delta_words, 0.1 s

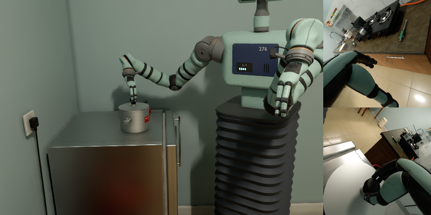R -151 342 1384, 0 100 0, 15 0 -99, 31, tips 13 16 104, 20 61 105, 5 61 105. L 303 205 689, 0 100 0, 58 0 82, 81, tips 13 10 103, 18 -89 104, 3 -90 105. Base. Camera 1349, -1 27 96, 100 3 0

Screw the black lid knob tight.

R up 1 ccw 1 close 2t500499500i500496500m500498500 L right 1 B500500500
